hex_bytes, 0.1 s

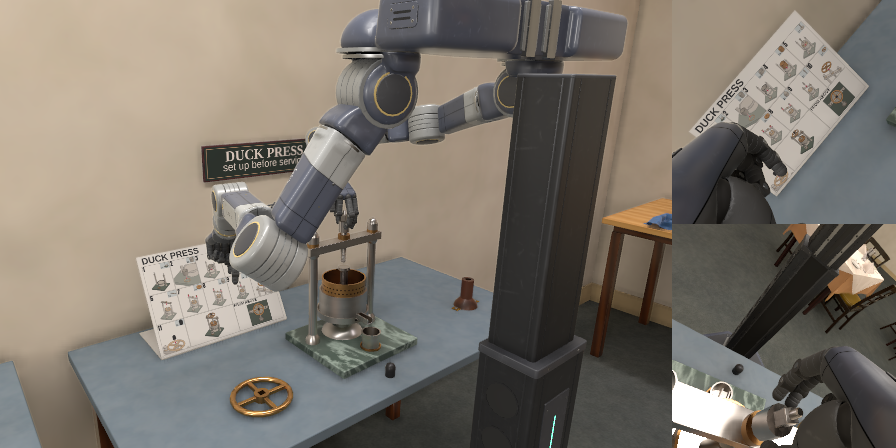R 29 385 1334, 0 100 -1, 49 0 -87, 37, tips 15 21 125, 24 73 126, 6 73 126, -10 41 66, -22 39 59. L -235 452 1112, 0 100 0, 35 0 -94, 31, tips 15 -15 124, 15 -78 125, 7 -44 74, -10 -40 66, -21 -40 59. Base. Camera 740, 1 28 96, 100 -2 0

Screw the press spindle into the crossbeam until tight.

8047FE80A80680880AA567FF83C7FF8017CF8008097CF800800800800800800800800800800800800800AC3800800800800800800800800800800800800800800800800800800
